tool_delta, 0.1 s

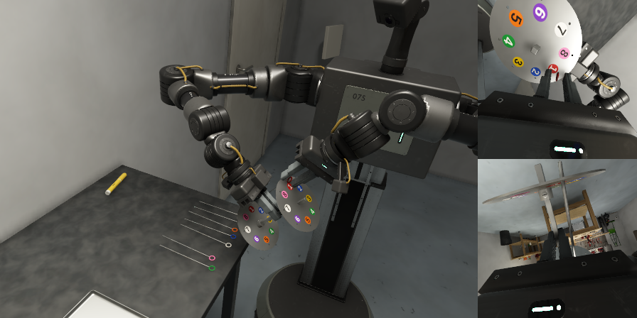R 143 536 665, 72 62 -32, 47 -9 88, 8. L 162 433 670, -51 78 35, -84 -54 -3, 24. Camera 1576, 4 50 86, 100 -9 0

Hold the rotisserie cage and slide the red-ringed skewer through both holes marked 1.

R499500499500500500492 L500499500500500500500
